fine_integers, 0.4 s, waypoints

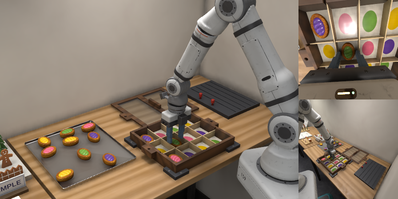R 304 -339 45, 0 0 -100, -93 -37 0, 46. Base. Camera 763 860 869, -25 -85 -46, -96 28 1
30360,-33877,4529,-26008,17622,-75,4639,0,0,0

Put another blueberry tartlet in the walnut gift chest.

34214,-33405,7799,-25928,17741,-96,5139,-2,0,4
